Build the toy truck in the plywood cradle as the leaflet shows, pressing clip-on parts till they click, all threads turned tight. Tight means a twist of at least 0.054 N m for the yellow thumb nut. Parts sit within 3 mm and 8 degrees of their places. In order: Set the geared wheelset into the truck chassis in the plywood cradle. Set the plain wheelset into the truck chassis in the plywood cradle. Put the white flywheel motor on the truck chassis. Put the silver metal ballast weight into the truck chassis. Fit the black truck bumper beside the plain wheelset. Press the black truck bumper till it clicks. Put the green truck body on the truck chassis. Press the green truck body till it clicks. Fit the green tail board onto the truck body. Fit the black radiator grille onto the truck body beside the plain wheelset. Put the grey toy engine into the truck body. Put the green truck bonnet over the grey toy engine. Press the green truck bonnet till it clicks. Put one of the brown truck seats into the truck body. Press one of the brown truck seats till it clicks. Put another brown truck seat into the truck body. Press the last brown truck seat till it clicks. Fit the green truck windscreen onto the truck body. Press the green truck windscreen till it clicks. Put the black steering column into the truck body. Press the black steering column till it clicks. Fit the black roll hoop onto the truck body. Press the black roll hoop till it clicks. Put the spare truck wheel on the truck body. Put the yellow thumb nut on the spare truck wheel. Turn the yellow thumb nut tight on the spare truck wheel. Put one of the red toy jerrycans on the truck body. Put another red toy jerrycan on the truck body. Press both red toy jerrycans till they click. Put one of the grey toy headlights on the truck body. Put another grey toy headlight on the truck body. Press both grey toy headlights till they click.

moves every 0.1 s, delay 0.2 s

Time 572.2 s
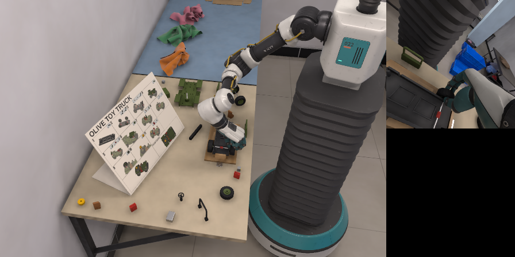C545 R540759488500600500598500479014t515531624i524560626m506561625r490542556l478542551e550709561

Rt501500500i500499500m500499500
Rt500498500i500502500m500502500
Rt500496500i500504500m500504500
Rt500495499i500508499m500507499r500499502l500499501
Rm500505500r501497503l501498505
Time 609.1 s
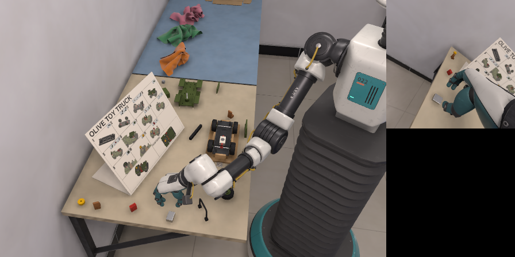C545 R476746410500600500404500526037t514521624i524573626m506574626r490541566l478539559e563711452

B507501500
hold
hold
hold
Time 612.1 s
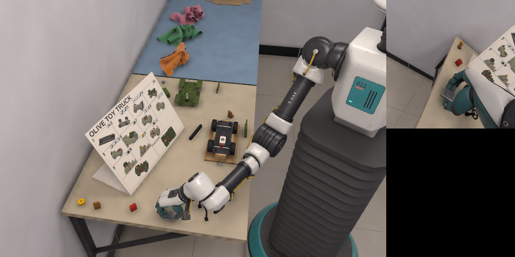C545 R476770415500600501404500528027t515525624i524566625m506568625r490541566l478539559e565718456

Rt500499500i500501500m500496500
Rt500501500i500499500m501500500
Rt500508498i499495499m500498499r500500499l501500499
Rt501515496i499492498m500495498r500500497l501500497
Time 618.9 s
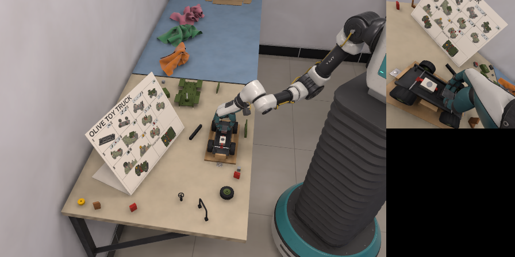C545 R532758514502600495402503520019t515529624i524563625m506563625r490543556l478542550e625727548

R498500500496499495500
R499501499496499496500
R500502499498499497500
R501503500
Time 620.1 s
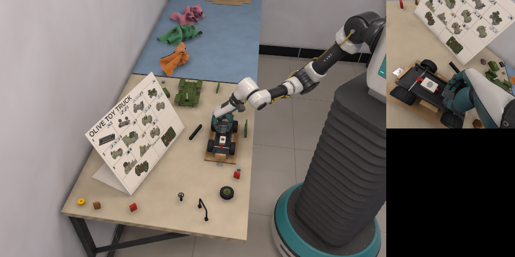C545 R531760514509599489402511517019t516529624i524563625m507562625r490543556l478542550e622725551

R502501498505500504500
R502500498
hold
hold
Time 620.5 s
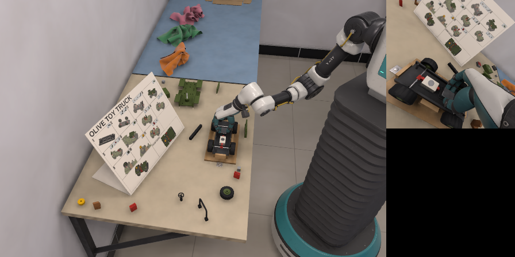C545 R532761514502600498402502518019t516529624i524563625m506562625r490543556l478542550e626728546

hold
Rt501509498i499496499m500497499
Rt500499500i500499500m500499500
Rt500498500i500502500m500502500
Rt500496500i500504500m500504500
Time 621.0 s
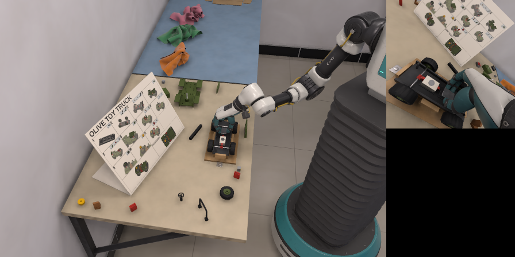C545 R532761514501600498402502518019t516528624i524563625m506563625r490543556l478542550e627728545

Rm500504500
hold
Ri500501500m500504501
Rt500499500m500504501
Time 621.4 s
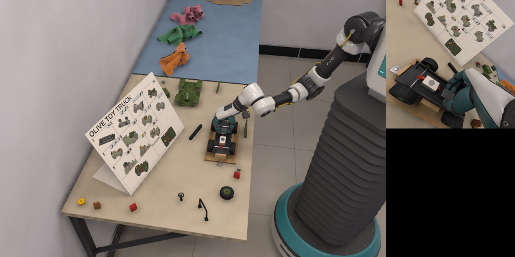C545 R532761514501600498402502518026t515525624i524567625m506564624r490543556l478542550e627728545

R500495499m500505501
R500488499m500505501
R500482499m500505501
R501480500i500501500m500501500r500499502l500499501
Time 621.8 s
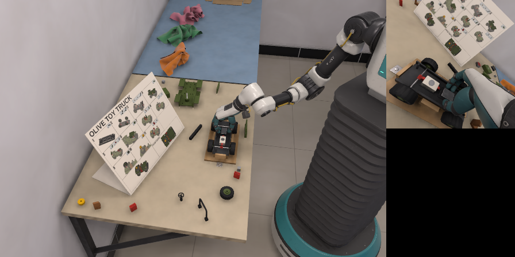C545 R532760514501600498402502518028t515524624i524567625m506568625r490543556l478542550e626728545

R501484499t500501500m500499500r500498506l501498505
R501491500r500499505l500498504
Rl501499506
Rr500498503
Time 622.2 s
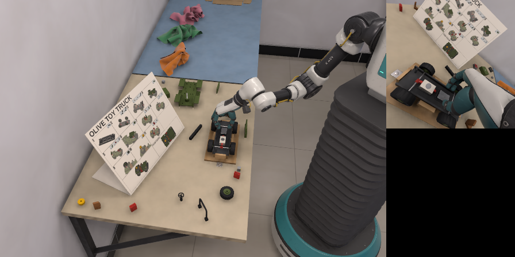C545 R532754514501600498402502518029t515525624i524568625m506569625r490541561l478540554e624727546

Rr500498504l501500504
Rl500500502
Rr500500502
R500493499t499501500m500499500r500501501
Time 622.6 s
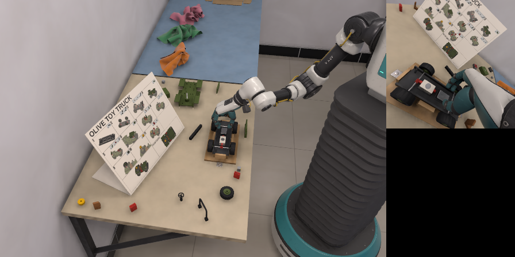C545 R532754514501600498402502518029t516525624i524568625m506569625r490539564l479539559e624727546

R499484500500501500500r500501501
R490477502500504501500t500501500
R477477506500508501500
R465483510501512500500
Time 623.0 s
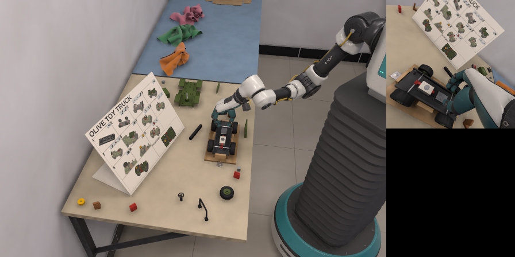C545 R531750514501600498402502519027t515526624i524568625m506568625r490540566l478539559e623727546

R457491512501515500500
R454497513502516500500
R453500513502517501500
R462509511501514501500
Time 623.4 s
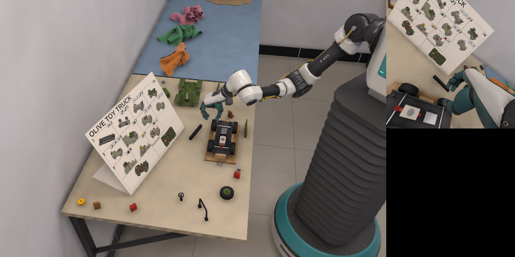C545 R514745520501600499408502538027t515526624i524568625m506568625r490540566l478539559e608720540

R474523507501510501500
R487531504501505501500
R496529501
R501519500
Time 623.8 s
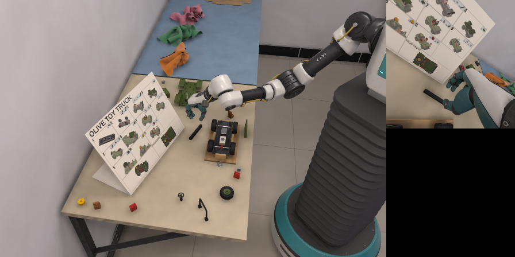C545 R501753523501600500414501552027t515526624i524568625m506568625r490540566l478539559e600715532

hold
R502501500
hold
hold
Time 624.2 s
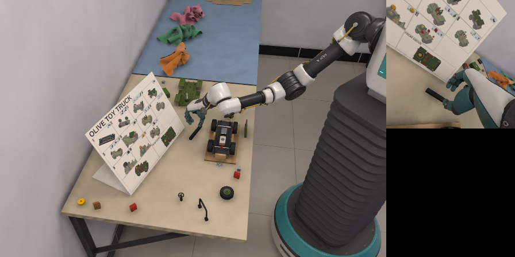C545 R501758524500600500414500552027t515526624i524568625m506568625r490540566l478539559e601716531

R501505499500501500500
R502512498
R502518497
R502519498500500501500
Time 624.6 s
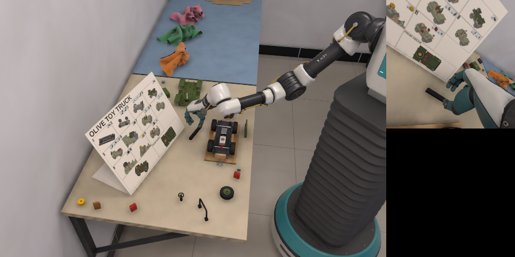C545 R501761523501600500415500552027t515526624i524568625m506568625r490540566l478539559e601716530

R502517499
R502514499
R501507499
hold
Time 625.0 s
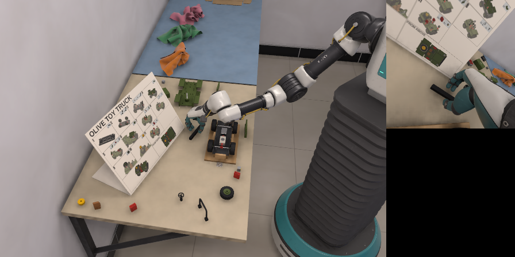C545 R502768523500600500415500552027t515526624i524568625m506568625r490540566l478539559e602717529

hold
Rt500505500i499495500m500496500
hold
Rt500505500i500495500m500495500
Rt500504500i500495500m500495500
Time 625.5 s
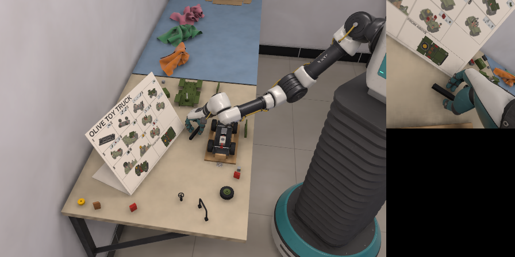C545 R501770523500600500415500552022t515528624i524566625m506566625r490540566l478539559e602717528

Rt500504500i500495500m500495500
Rt500504500i500495500m500495500
Rt500505500i500495500m500495500
Rt500501500i500495500m500495500
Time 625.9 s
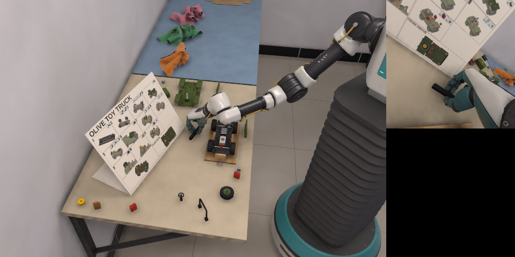C545 R501770523500600500415500552011t515534625i524559625m506559625r490540566l478539559e602717528

Rt500504498i500498499m500499499
Rt501510496i499497498m500497498r500500498l501500498
Rt501516495i499495498m500496497r500500497
Ri498494498m500494497r500500497l501500497
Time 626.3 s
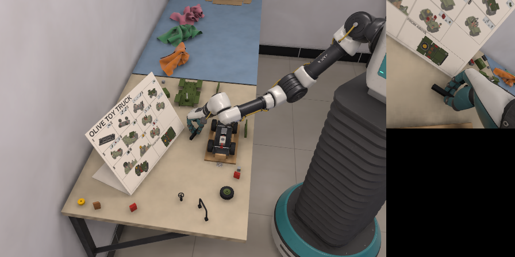C545 R501770523500600500415500552008t515534625i524557626m506557625r490540566l478539559e602717528

R502496500i498493498r500500497
R502487500i498492497m499493497r500500497l501500498
R501476500r500500497l500500498
R500470500r500500497l500500498
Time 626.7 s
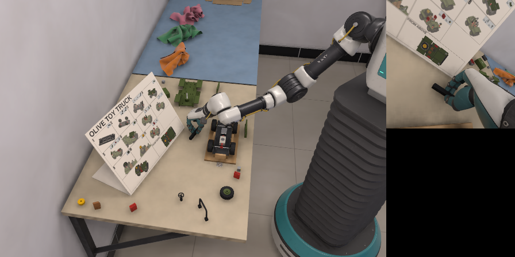C545 R502769523500600500415500552006t515536624i523558626m507558625r490540562l479540556e602717529

R501472500
R501481500i499493497r500501497l500501498
hold
hold
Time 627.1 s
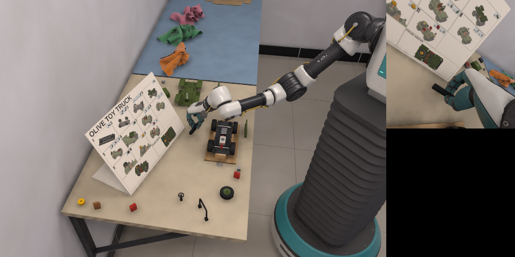C545 R502759523500600500415500552006t515536624i523557625m506557625r490540559l479540554e601716531

Rr500501499l500501498
hold
R502491499
R502480499r499502499
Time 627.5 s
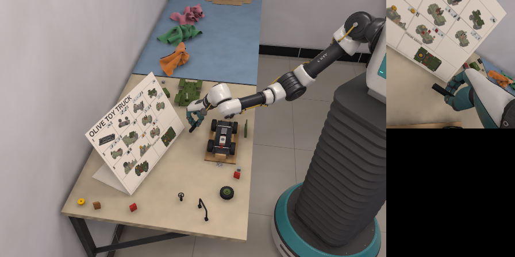C545 R501759523500600500415500552006t515536624i523557625m506557625r490541557l478541551e601716530

R505470494500496500500
R509466484500490500500
R514471475500485500500
R516483470500482500500
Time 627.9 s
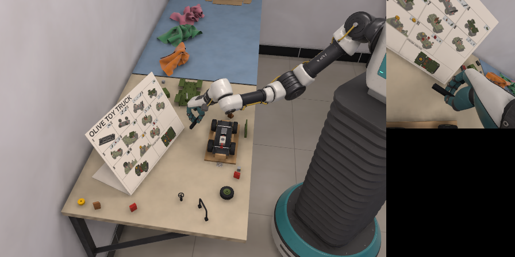C545 R503749520500600500412500547006t515536624i523557625m506557625r490543556l478542551e601716532

R518493468500481500500
R518496468500480500500
R517496468500480500500
R517496469500480500500
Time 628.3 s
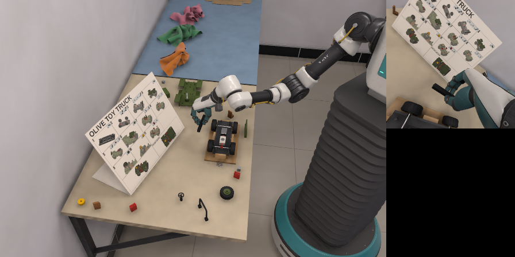C545 R508745509499600500404499526006t515536624i523557625m506557625r490543556l478542551e604719530

R518496468499480500500
R518495468499481500500
R518496468500481500500
R518496468500480501500
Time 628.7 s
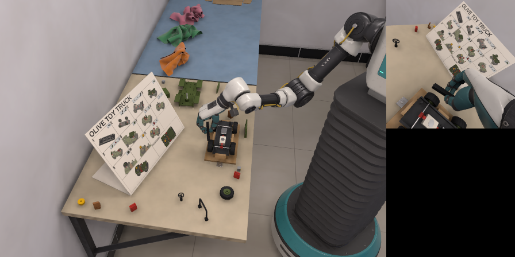C545 R514744496499600500400499498006t515536624i523557625m506557625r490543556l478542551e609722526

R517496471499480501500
R517496476499480500500
R515497488500481500500
R513497503500481500500
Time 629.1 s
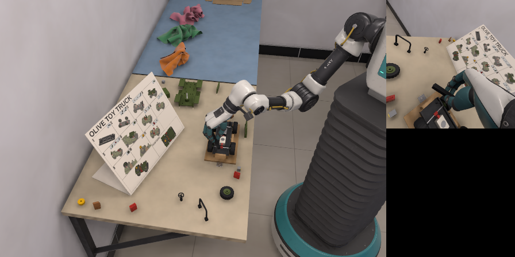C545 R521743483499600500405499468006t515536624i523557625m506557625r490543556l478542551e613724521

R511498519499480500500
R509498531499480500500
R509498537500480500500
R508497539500480500500
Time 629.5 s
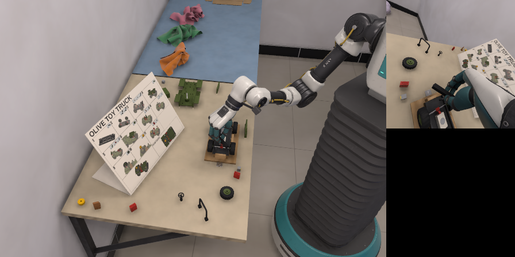C545 R525743486499600499416498446006t515536624i523557625m506557625r490543556l478542551e613724529

R509498539499480500500
R509498539499481499500t502513495i499494498
R509498539500481499500
R508497539500481500500
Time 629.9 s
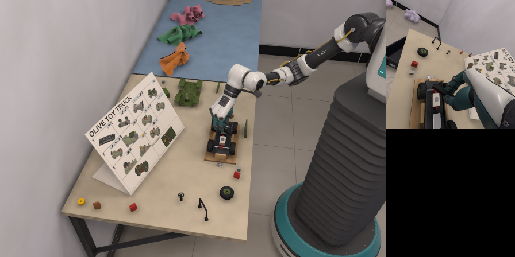C545 R529743501498600499434498425006t515536624i523557625m506557625r490543556l478541551e611718556

R508498539499480500500
R508498539499480499500
R508499539499481499500
R507501539500481500500
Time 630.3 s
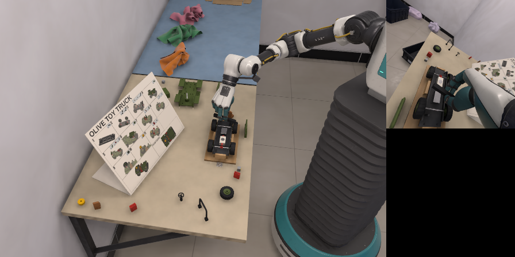C545 R533743519499600498461498408006t516536624i523557625m506557625r490543556l478541551e608692586

R505510531500485500500
R503525518500491500500
R502534506
R501530501
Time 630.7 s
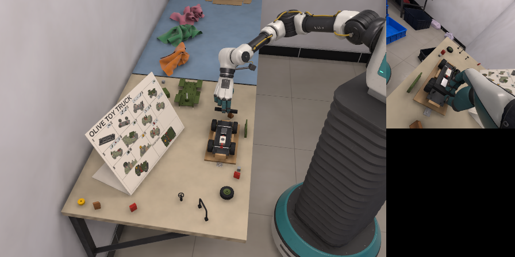C545 R535746531499600498479498402006t516536624i523557625m506557625r490543556l478541551e606678593

R501519499
R501508499500500500500
hold
hold
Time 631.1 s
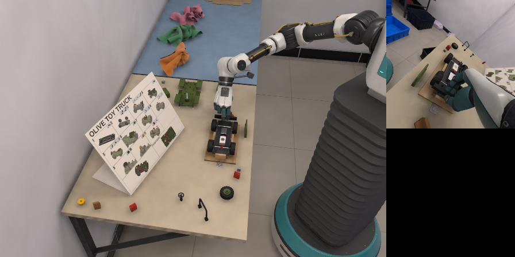C545 R536757531500600497481497402006t516536624i523557625m506557625r490543556l478541551e609691588

hold
R501499499500500501500
R501499499499499501500
R501499499498498502500
R500500500
R501502499
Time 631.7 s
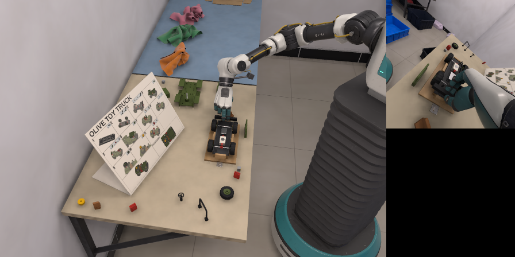C545 R536758531499600497481497402006t516536624i523557625m506557625r490543556l478541551e609692588

R501504498
R501505498
R500505498
hold
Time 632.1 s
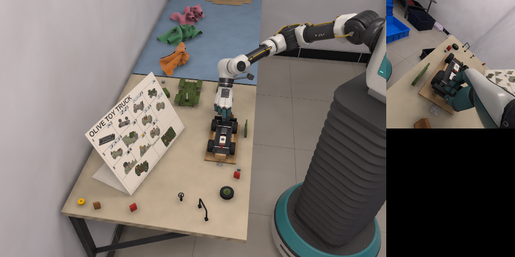C545 R536759531498600495483495402006t516536624i523557625m506557625r490543556l478541551e610693587

R501500499t500512496m500493496
hold
hold
hold
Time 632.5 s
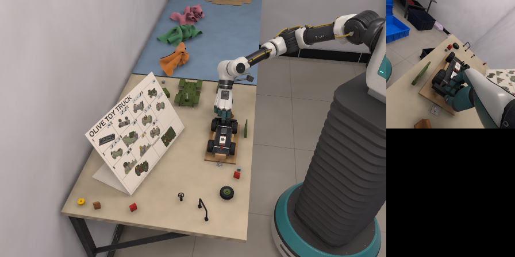C545 R536761531498600495483495402006t515536624i523557625m507557625r490543556l478541551e610695586

Rt500506498i500497499m499496498
Rt501500500i500500501m499500500
Rt500498500i500502500m500502500
Rt500496500i500504500m501504500
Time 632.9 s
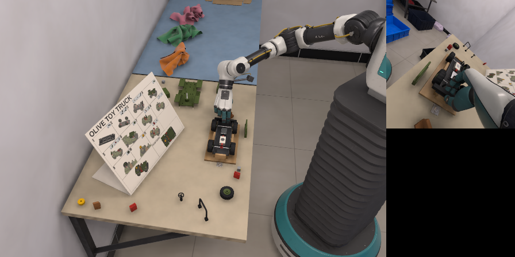C545 R536761531498600495483495402007t515535624i524557625m506557624r490543556l478541551e610695586

Rt499494500i500507499m501507500r500499502l500499501
Rr501497503l501498505
Rm499504500r500499505l500499504
Rr500499503l501498504
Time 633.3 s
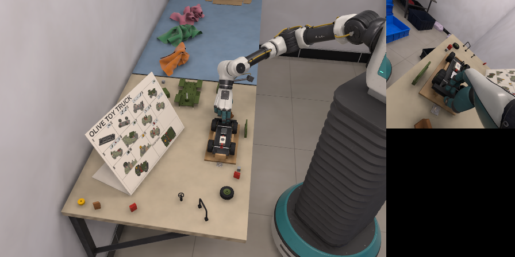C545 R536761531498600495483495402018t515530624i524563625m507563625r490542557l478541551e610695586

R501495500r500500502l501499504
R501488503501500500500r500500502l501500504
R501487507503500499500r500500502
R502494511504500498500r500500502
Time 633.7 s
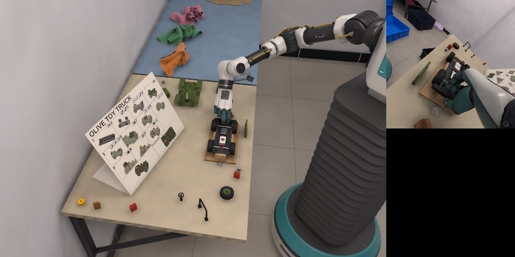C545 R536760531498600495483495402022t515528624i524565625m506566625r490541561l479539556e610694586

R502503510504500498500r500500502l500500501
R501508506r500500502
R501509502r500500502
R501512502i500500501m500500501
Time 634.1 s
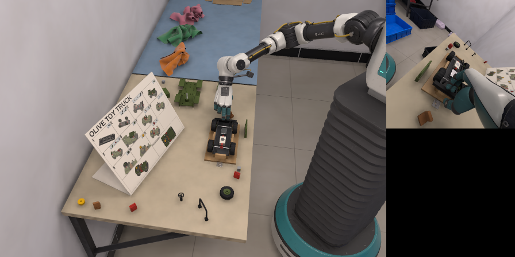C545 R536759535500600500483500402022t515528624i524565625m506565624r490541564l479539559e609691588

R501513503501500500500
hold
Ri500503502m501503502
hold
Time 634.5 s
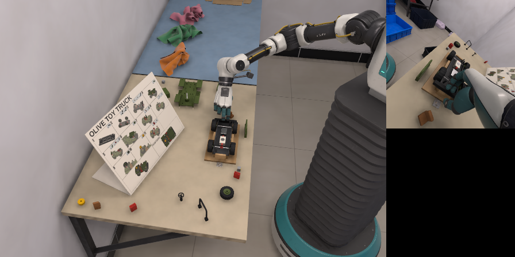C545 R536759535499600498483498401020t515528624i524563624m506563624r490541565l479539560e609692587

hold
R501503502i500503502m501503502
R501493501i500504502m500504502
R501483499
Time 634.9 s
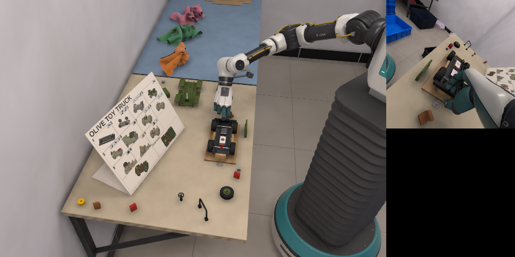C545 R536759535499600498483498401021t515528624i524564625m506564625r490541565l479539560e609691588

R501476498i499500500m499500500
R502480498i500498499m500498499
hold
hold
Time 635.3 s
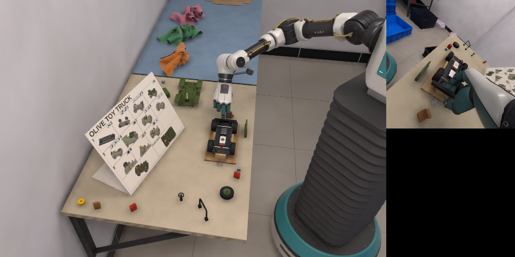C545 R535754536500600500483500402024t515528624i524567627m506567627r490541565l479539560e608685591

hold
hold
hold
R503492492t500494500i500506500m500506500
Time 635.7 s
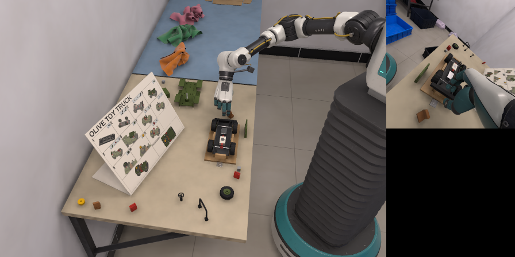C545 R536752535500600500483500401023t515528624i524565626m507566626r490541565l479539560e608683592

R506486483t500482500i500518500m500518500
R508478474t500472500i500529500m500528500
R510473467t500474500i500525500m500525500
R510470463m500515499
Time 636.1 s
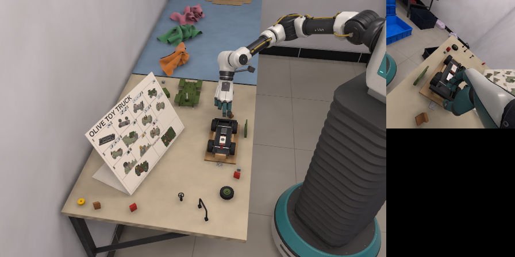C545 R537750533500600500483500401037t515521624i524573626m507573626r490541565l479539560e607682592

R511469462
R511470462
R510472466
R508477471
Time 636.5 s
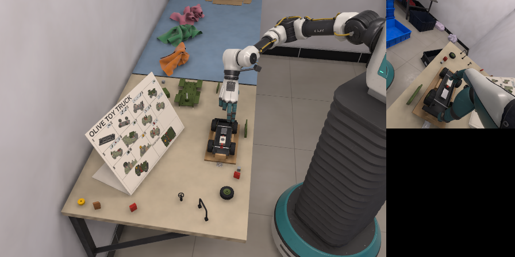C545 R540737517500600501483500401088t515495624i524598626m507598625r490541565l479539560e606687588

R506483479
R504490488
hold
hold
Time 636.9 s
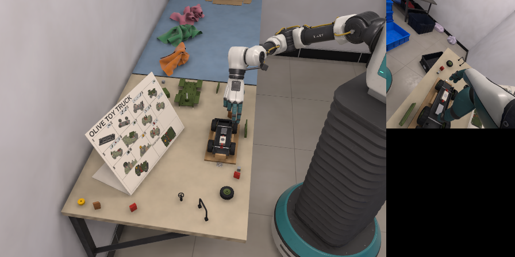C545 R543729506500600500483500402088t515495624i524598626m507598625r490541565l479539560e604695581

hold
hold
R501499499
R501500499
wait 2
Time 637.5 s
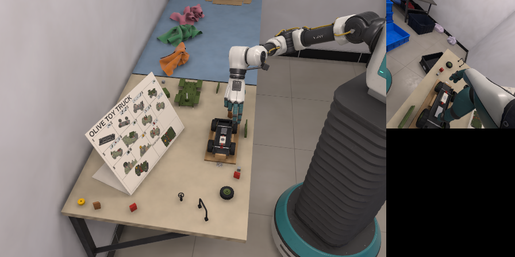C545 R543729506500600500483500401088t515495624i524598626m507598625r490541565l479539560e604695581

hold
R501501499
R501508499e499507501
R501517499e498514503
R501526499e498520504
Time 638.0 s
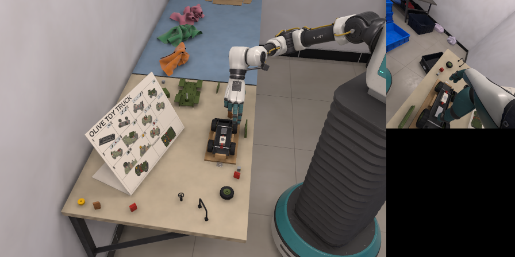C545 R543729506500600500483500401088t515495624i524598626m507598625r490541565l479539560e605695581

R500527499e498521503
R500524499500500500500e498518503
R500520499e497514505
R501516499e495509508
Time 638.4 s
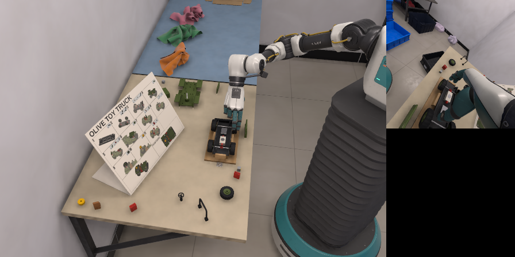C545 R543741506500600500483500401088t515495624i524598626m507598625r490541565l479539560e604705582

R501511499e494502510
R501503499
hold
hold
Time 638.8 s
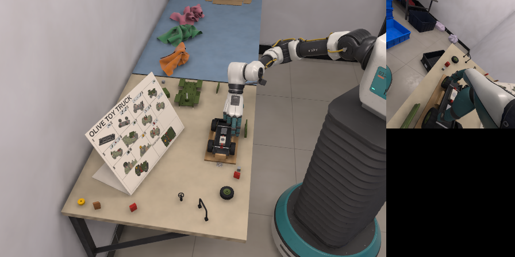C545 R543747506500600500483501401088t515495624i524598626m507598625r490541565l479539560e603708584

hold
hold
R501488501500501500500
R501478500499503500500
